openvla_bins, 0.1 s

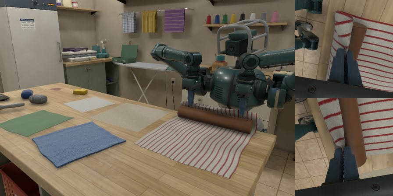R 210 21 1042, 0 96 28, -60 23 -77, 4. L 398 55 903, 0 96 29, -60 23 -77, 3. Base. Camera 398, 0 -96 -28

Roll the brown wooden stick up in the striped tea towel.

122 131 120 128 128 128 14 121 132 119 128 128 128 14 128 128 128
